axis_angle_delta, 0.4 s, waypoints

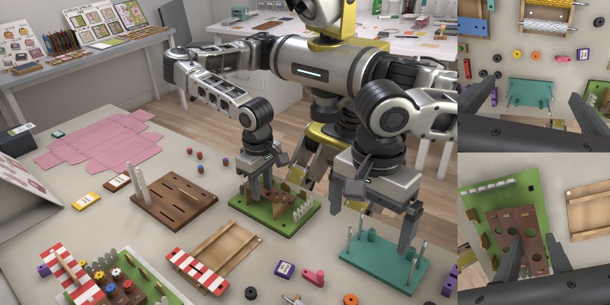R 342 48 81, 0 0 -100, 99 12 0, 36. L 380 344 197, 0 0 -100, 0 -100 0, 110. Base. Camera 770 544 617, -48 -69 -54, -77 63 -12

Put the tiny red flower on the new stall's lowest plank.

right position: 0.0 -0.1 0.6; rotation: 0.98 0.18 -0.06 0.1; gripper: 3.5
left position: 0.0 0.0 0.0
base: 0.0 0.0 0.0
